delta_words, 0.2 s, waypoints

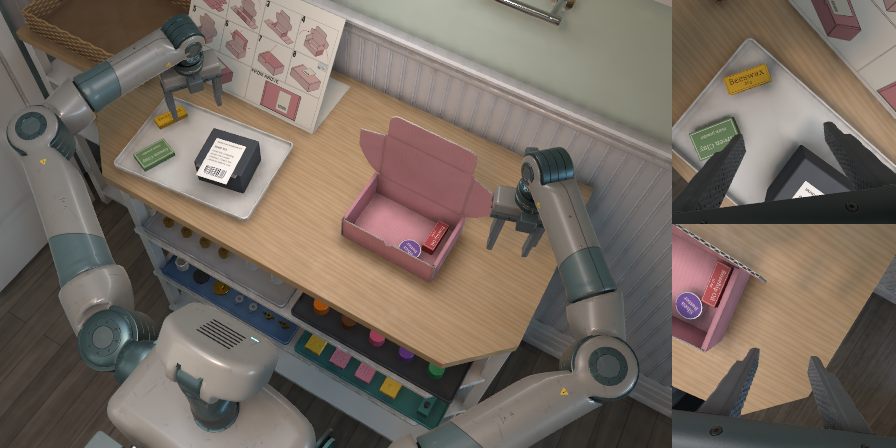R 376 1202 688, -3 100 -1, 98 2 -22, 60. L -304 1238 1078, -7 99 15, 91 0 42, 96. Base. Camera 2224, 2 85 52, 100 -2 0

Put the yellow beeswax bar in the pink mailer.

R right 0 L left 69 down 11 away 44 ccw 8 tipleft 1 B500500500
